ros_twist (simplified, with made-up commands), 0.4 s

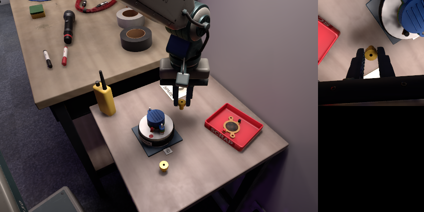R 599 -109 81, 1 0 -100, -72 69 0, 21. Base. Camera 281 -396 511, 44 53 -73, 75 -66 -2

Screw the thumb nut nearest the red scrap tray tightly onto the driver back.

twist: {linear: {x: -0.083, y: 0.040, z: 0.086}, angular: {x: 0.00, y: 0.01, z: 1.86}}
gripper: {position: 0.000}
cmd_vel: {linear: {x: 0.000, y: 0.000}, angular: {z: 0.000}}
